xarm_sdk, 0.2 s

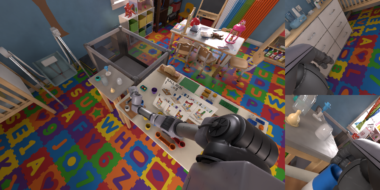R 587 -455 88, 18 -25 -95, 81 -51 29, 40, tips 15 18 124, 23 73 126, 5 71 125, -12 43 56, -28 40 51. L 301 363 162, 8 0 -100, -71 -70 -6, 96, tips 15 12 123, 26 -105 124, 5 -106 125, -16 -106 122, -40 -102 103. Base. Head -56 58. Camera 199 -57 924, 30 -44 -84, -83 -56 0
right.set_servo_cartesian([587.0, -454.9, 88.4, 162.9, 6.4, 55.9])
right.set_gripper_position(350)
right.move_thumb(15.1, 17.5, 124.4)
right.move_index(22.8, 72.7, 125.8)
right.move_middle(5.0, 71.5, 125.2)
right.move_ring(-11.8, 42.9, 56.0)
right.move_little(-27.7, 40.1, 50.6)
left.set_servo_cartesian([301.1, 362.7, 161.9, -176.6, -3.4, -45.9])
left.set_gripper_position(850)
left.move_thumb(15.0, 12.0, 123.1)
left.move_index(25.9, -105.4, 124.4)
left.move_middle(5.0, -106.2, 125.3)
left.move_ring(-16.1, -106.3, 121.7)
left.move_little(-39.7, -102.0, 103.2)
base.move(0.0, 0.0, 0.0)
head.move(-55.7, 57.5)

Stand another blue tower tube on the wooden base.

right.set_servo_cartesian([587.0, -454.9, 92.4, 162.9, 6.4, 55.9])
right.set_gripper_position(361)
right.move_thumb(15.1, 16.5, 124.3)
right.move_index(22.8, 73.7, 125.8)
right.move_middle(5.0, 72.5, 125.2)
right.move_ring(-11.7, 43.0, 56.0)
right.move_little(-27.5, 40.2, 50.6)
left.set_servo_cartesian([301.0, 362.8, 162.0, -176.6, -3.4, -45.8])
base.move(0.0, -0.1, 0.0)
